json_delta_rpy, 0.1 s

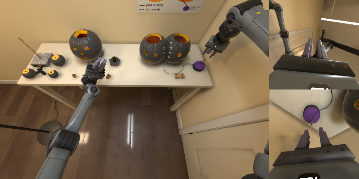R 611 -602 138, 19 -24 -95, 78 62 0, 34. L 601 56 246, -12 -58 81, 12 80 59, 16. Base. Camera 222 -15 632, 45 -11 -89, -24 -97 0

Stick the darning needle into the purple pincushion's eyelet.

{"right": {"position": {"x": 0.3, "y": 8.3, "z": 18.7}}}
